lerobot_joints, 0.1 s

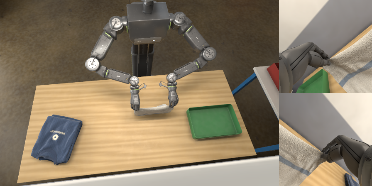R joints 62 41 -93 110 -1 -70 93, 567 -118 240, 42 -1 -91, 91 -2 42, 0, tips 13 31 104, 18 43 106, 3 43 107, -11 38 102, -24 40 92. L joints 66 42 -97 110 0 -67 95, 566 122 240, 41 -1 -91, -91 1 -41, 0, tips 13 -33 106, 19 -45 106, 5 -46 107, -10 -38 103, -23 -40 92. Torso joints 890. Base. Camera 967 -158 1320, -44 6 -90, 10 99 1
{"right_j1.pos": 62.4, "right_j2.pos": 40.7, "right_j3.pos": -92.5, "right_j4.pos": 109.9, "right_j5.pos": -1.1, "right_j6.pos": -70.4, "right_j7.pos": 92.6, "right_grip.pos": 0, "right_thumb_x.pos": 12.6, "right_thumb_y.pos": 31.4, "right_thumb_z.pos": 104.4, "right_index_x.pos": 18.1, "right_index_y.pos": 43.3, "right_index_z.pos": 105.9, "right_middle_x.pos": 3.3, "right_middle_y.pos": 43.3, "right_middle_z.pos": 106.8, "right_ring_x.pos": -10.7, "right_ring_y.pos": 38.3, "right_ring_z.pos": 102.1, "right_little_x.pos": -23.6, "right_little_y.pos": 40.0, "right_little_z.pos": 91.7, "left_j1.pos": 65.9, "left_j2.pos": 42.2, "left_j3.pos": -96.6, "left_j4.pos": 110.5, "left_j5.pos": 0.0, "left_j6.pos": -67.5, "left_j7.pos": 94.6, "left_grip.pos": 0, "left_thumb_x.pos": 12.7, "left_thumb_y.pos": -32.7, "left_thumb_z.pos": 105.9, "left_index_x.pos": 18.6, "left_index_y.pos": -45.0, "left_index_z.pos": 106.3, "left_middle_x.pos": 5.0, "left_middle_y.pos": -45.8, "left_middle_z.pos": 107.3, "left_ring_x.pos": -10.2, "left_ring_y.pos": -38.3, "left_ring_z.pos": 102.6, "left_little_x.pos": -23.3, "left_little_y.pos": -39.5, "left_little_z.pos": 91.8, "t1.pos": 890.4, "forward.pos": 0.0, "left.pos": 0.0, "turn_left.pos": 0.0}

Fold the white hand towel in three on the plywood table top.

{"right_j1.pos": 64.2, "right_j2.pos": 41.9, "right_j3.pos": -91.6, "right_j4.pos": 113.6, "right_j5.pos": -3.6, "right_j6.pos": -73.0, "right_j7.pos": 92.5, "right_grip.pos": 0, "right_thumb_x.pos": 18.3, "right_thumb_y.pos": 68.5, "right_thumb_z.pos": 81.2, "right_index_x.pos": 15.3, "right_index_y.pos": 19.4, "right_index_z.pos": 92.6, "right_middle_x.pos": 4.1, "right_middle_y.pos": 29.1, "right_middle_z.pos": 99.0, "right_ring_x.pos": -10.6, "right_ring_y.pos": 38.6, "right_ring_z.pos": 102.3, "right_little_x.pos": -23.5, "right_little_y.pos": 40.7, "right_little_z.pos": 91.6, "left_j1.pos": 67.9, "left_j2.pos": 43.5, "left_j3.pos": -95.8, "left_j4.pos": 114.3, "left_j5.pos": -2.7, "left_j6.pos": -70.1, "left_j7.pos": 94.9, "left_grip.pos": 0, "left_thumb_x.pos": 18.7, "left_thumb_y.pos": -75.8, "left_thumb_z.pos": 79.3, "left_index_x.pos": 14.8, "left_index_y.pos": -20.4, "left_index_z.pos": 93.1, "left_middle_x.pos": 4.1, "left_middle_y.pos": -30.2, "left_middle_z.pos": 98.7, "left_ring_x.pos": -10.2, "left_ring_y.pos": -38.8, "left_ring_z.pos": 102.4, "left_little_x.pos": -23.2, "left_little_y.pos": -40.3, "left_little_z.pos": 91.7, "t1.pos": 891.3, "forward.pos": -0.1, "left.pos": 0.1, "turn_left.pos": 0.0}
